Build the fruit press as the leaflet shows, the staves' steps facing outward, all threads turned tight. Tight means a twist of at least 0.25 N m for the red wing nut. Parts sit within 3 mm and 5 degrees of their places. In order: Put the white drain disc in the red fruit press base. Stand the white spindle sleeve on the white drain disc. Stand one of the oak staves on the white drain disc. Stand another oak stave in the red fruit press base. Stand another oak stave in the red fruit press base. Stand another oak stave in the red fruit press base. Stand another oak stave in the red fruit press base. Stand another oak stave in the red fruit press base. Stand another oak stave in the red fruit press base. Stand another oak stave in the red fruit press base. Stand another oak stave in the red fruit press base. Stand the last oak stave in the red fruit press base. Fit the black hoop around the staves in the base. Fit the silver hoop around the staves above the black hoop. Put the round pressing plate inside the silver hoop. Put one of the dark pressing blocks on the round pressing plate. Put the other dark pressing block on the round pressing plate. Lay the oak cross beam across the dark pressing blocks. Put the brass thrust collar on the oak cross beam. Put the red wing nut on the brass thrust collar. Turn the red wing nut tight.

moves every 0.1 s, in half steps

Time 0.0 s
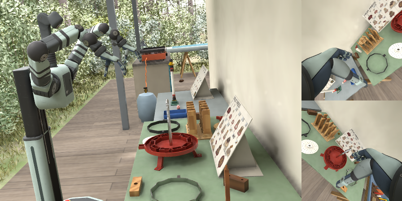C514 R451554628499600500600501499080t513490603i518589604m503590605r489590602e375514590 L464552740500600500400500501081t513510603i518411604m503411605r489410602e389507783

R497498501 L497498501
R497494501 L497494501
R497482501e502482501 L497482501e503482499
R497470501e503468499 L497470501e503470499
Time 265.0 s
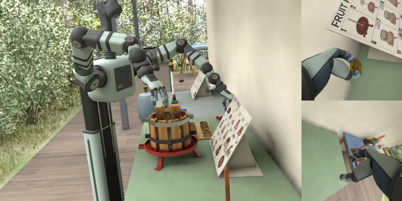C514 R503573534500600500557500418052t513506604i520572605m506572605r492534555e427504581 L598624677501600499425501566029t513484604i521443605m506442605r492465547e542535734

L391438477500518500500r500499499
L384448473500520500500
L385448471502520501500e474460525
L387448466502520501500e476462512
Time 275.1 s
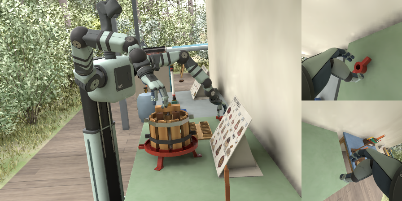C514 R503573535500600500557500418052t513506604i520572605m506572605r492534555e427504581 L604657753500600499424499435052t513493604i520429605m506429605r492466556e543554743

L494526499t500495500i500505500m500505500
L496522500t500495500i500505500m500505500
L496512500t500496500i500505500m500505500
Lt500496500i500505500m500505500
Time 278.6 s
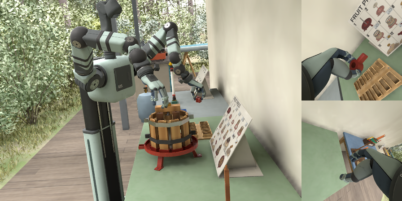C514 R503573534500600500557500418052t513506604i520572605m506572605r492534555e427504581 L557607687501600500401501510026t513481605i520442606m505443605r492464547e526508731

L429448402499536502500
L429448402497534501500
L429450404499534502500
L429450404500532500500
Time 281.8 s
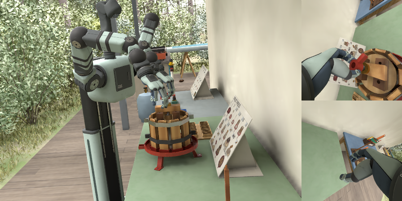C514 R503573534500600500557500418052t513506604i520572605m506572605r492534555e427504581 L512584623500600501426500567026t512481604i520442606m505443605r492464547e500494694

L498516504
L498510504498506499500
L500502504501514498500
L500502504500532500500
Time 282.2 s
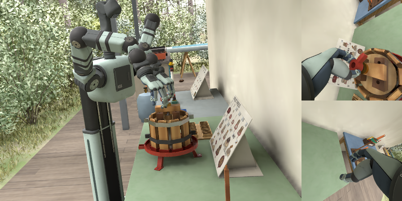C514 R503573534500600500557500418052t513506604i520572605m506572605r492534555e427504581 L512586623501600500429500571025t512481604i520442605m505443605r492464547e502495694

L500504504500554500500
L500504504500572500500
L498504504502584501500
L498504504502588501500
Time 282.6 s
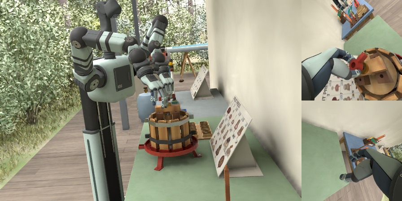C514 R503573534500600500557500418052t513506604i520572605m506572605r492534555e427504581 L512586623501600500464500593025t512481604i520442605m505443605r492464547e514499704

L498504504500590500500
L498504504500590500500e555546519
L498504504499588502500
L498504504499576502500
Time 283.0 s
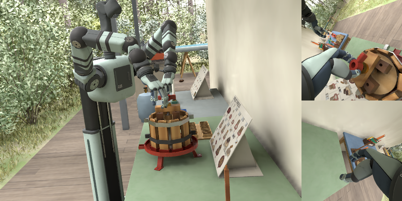C514 R503573534500600500557500418052t513506604i520572605m506572605r492534555e427504581 L512586623501600499536500593025t512481604i519442605m505443605r492464547e525507709

L496504503500564500500
L496504504500546500500
L496504504500528500500
L498504504502514501500
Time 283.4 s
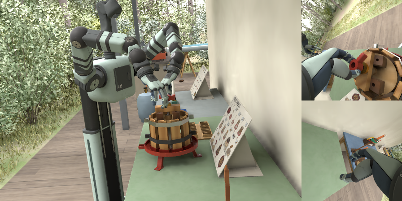C514 R503573534500600500557500418052t513506604i520572605m506572605r492534555e427504581 L512586623501600499566501575025t512481604i519443605m505444605r492464547e527509706

L498504504502506501500
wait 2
Lt502485496i499509498m501506498
L497502505t500495499i500503499m500502499
L497500505t500501500i500499500m499500500
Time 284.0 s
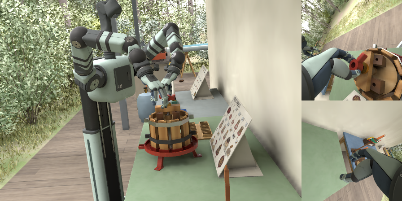C514 R503573534500600500557500418052t513506604i520572605m506572605r492534555e427504581 L512586622500600499567501574026t512481604i520442605m505443605r492464547e527510705

Lm500499500
Li500499500m500499500
Lt500501500i500499500m500499500
L498498504493500505500t500503500i500497500m500497500
L498496504485500513500t500506500i500494500m500492500r500501502
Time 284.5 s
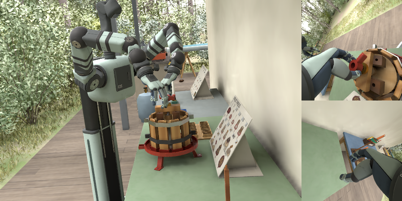C514 R503573534500600500557500418052t513506604i520572605m506572605r492534555e427504581 L511586623499600497568503574032t512484604i520440605m504441605r492464547e527510706

L500492504479500519500t501510500i500491500m501489500r500502505
L502492505479500521500t501510500i500489500m501489500r500502505
L505492503476500521500i500491500m501492500r500501505
L507492499477500520500r500500504
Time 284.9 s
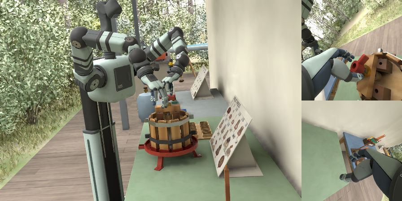C514 R503573534500600500557500418052t513506604i520572605m506572605r492534555e427504581 L511584622486598484566521572052t512494604i520429606m505429605r492466552e534518714

L511494492484500514500
L513496482490500511500m500499500r500500502
L511500465
L502502452497500501500
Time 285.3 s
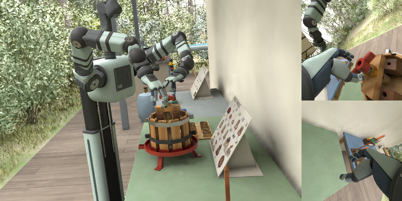C514 R503573534500600500557500418052t513506604i520572605m506572605r492534555e427504581 L514583618476593473563536569057t512496604i520426606m505426605r492466555e537524713

L479500445
L454498450
L433500473t500497500
L423500502e494494490
